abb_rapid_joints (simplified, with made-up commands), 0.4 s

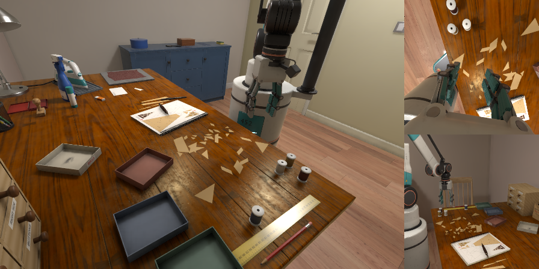R joints -12 5 143 -1 90 -26, 389 71 168, 0 -1 -100, 60 -80 1, 63. Torso joints 65. Camera 990 154 425, -76 -36 -53, -45 89 5
MoveAbsJ [-11.6,4.8,143.0,-0.6,90.2,-25.6], v10, fine, tool0;
g_MoveTo 62.8;
Set_torso [65.1];

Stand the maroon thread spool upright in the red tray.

MoveAbsJ [-22.5,14.9,145.5,0.1,90.1,-25.9], v300, fine, tool0;
g_MoveTo 52.3;
